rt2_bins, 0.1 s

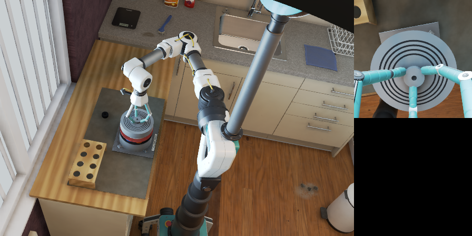R 328 -306 185, 0 0 -100, -77 -64 0, 30, tips 0 -20 198, 19 11 199, -18 11 198. Base. Camera 387 828 1610, -14 -62 -77, -99 5 14

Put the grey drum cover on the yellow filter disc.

0 128 128 128 128 128 128 233 128 128 128 128 128 128 128 128 128 128 128 128
